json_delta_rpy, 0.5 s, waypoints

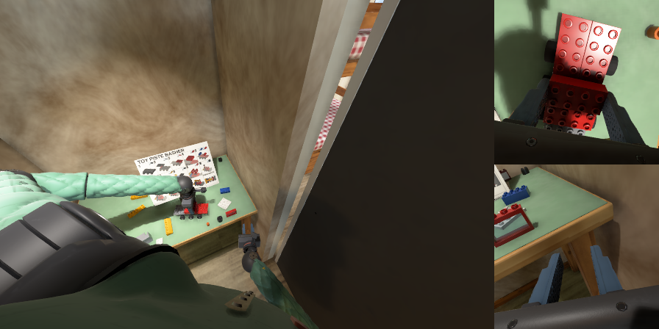R 504 210 -7, 82 47 -33, 48 -88 -5, 35. L 448 531 62, 0 0 -100, -88 -47 0, 62. Base. Head 25 45. Camera 130 42 912, 64 30 -71, 42 -91 0

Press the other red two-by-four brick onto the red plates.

{"right": {"position": {"x": 0.0, "y": -0.2, "z": 0.0}}, "left": {"position": {"x": 1.4, "y": 0.9, "z": -5.1}, "rotation": {"roll": 0.1, "pitch": 0.0, "yaw": 0.0}, "grip": 0.48}, "base": {"forward": 0.1, "left": 0.0, "turn_left": 0.0}, "head": {"pan": -0.1, "tilt": 0.0}}
